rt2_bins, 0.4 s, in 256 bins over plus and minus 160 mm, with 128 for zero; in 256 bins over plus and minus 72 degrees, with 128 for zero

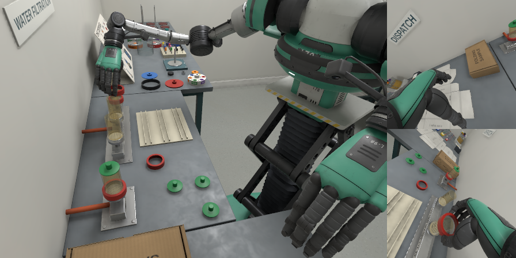R 491 -446 185, 11 -3 -99, 54 84 3, 54, tips 15 12 125, 21 82 125, 4 81 125, -12 76 122, -28 78 109. L 440 270 287, 1 0 -100, -100 0 -1, 96, tips 15 12 123, 21 -106 124, 4 -106 125, -13 -107 122, -28 -104 102. Camera 714 330 585, -48 -64 -60, -82 57 3

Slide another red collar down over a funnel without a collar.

0 137 131 113 131 112 128 151 128 128 128 128 128 128 128 128 128 128 128 128 128 128 128 128 128 128 128 128 128 0 128 128 128 128 128 128 128 128 128 128 128 128 128 128 128
